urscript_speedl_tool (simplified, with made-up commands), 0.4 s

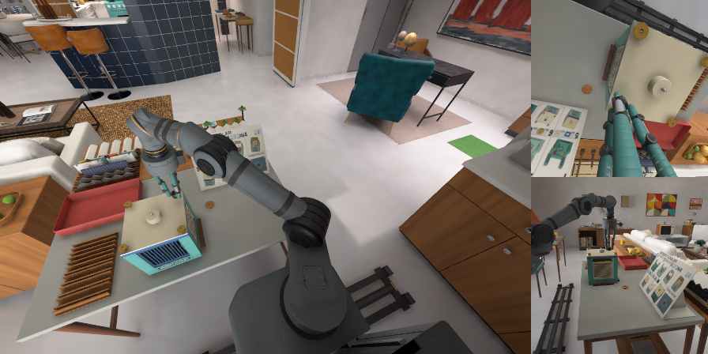R -354 595 460, -7 100 -3, -15 -4 -99, 31. Base. Camera 874, 0 74 67, 100 0 0

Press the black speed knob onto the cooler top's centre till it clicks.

speedl(in_tool([-0.111, 0.179, -0.028, 0.00, 0.00, 0.00]), a=5)
rq_move(201)
set_base([0.000, 0.000, 0.000])
